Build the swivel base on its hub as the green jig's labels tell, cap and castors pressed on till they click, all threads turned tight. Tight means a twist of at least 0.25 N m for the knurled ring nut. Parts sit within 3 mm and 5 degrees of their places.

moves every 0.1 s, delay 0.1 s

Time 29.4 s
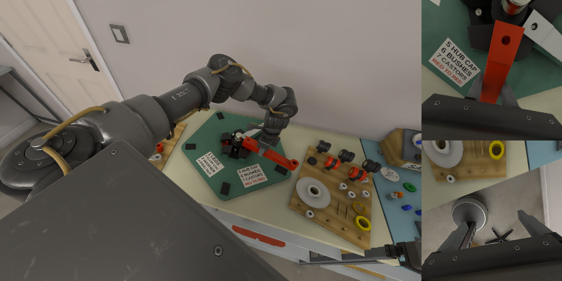C552 R615629251501600500592500460110e642519213 L560660359501600499557500582034e506562353 E539552

L500514499
L500514499
L500515499
L500515499
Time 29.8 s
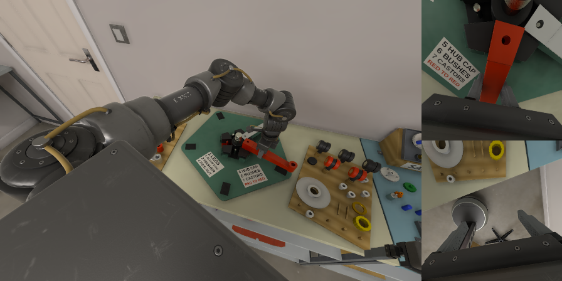C552 R615629251500600500592500460110e642519213 L560665358501600499557500582034e506566351 E539552

L500515500
L500514500
L500508500
hold
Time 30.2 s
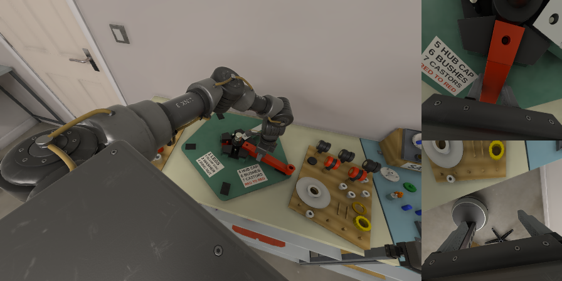C552 R615629251501600500592500460110e642519213 L560671358501600499557500582034e508570350 E539552

hold
hold
R499499500 L500500500500500500517
R499499501 L500497500
L500485500
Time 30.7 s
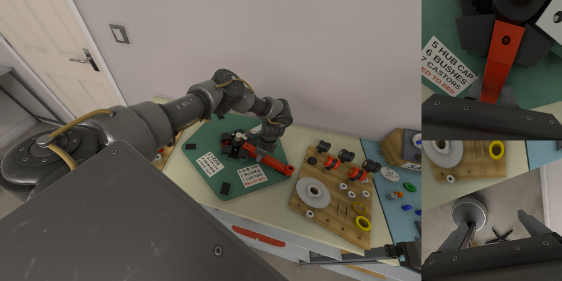C552 R615628251501600500592500460110e642519213 L560671359501600500557500582036e508570350 E539552

L497469500e491476512
R500500500 L485457500500499500500e478465521
L469453501500498500497
L449465502499496500500
